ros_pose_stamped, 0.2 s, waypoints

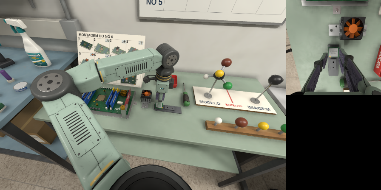R 660 -10 62, 0 0 -100, 100 -1 0, 34. Base. Head 9 46. Camera 236 12 529, 69 10 -72, 15 -99 0
pose: {position: {x: 0.6595, y: -0.0104, z: 0.0620}, orientation: {x: -0.712, y: -0.702, z: -0.002, w: 0.000}}
gripper: {position: 0.0337}
base: {forward: 0.0000, left: 0.0000, turn_left: 0.000}
head: {pan: 0.151, tilt: 0.800}

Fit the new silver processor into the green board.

pose: {position: {x: 0.6605, y: -0.0102, z: 0.0535}, orientation: {x: -0.712, y: -0.702, z: -0.002, w: 0.000}}
base: {forward: 0.0000, left: 0.0002, turn_left: 0.000}
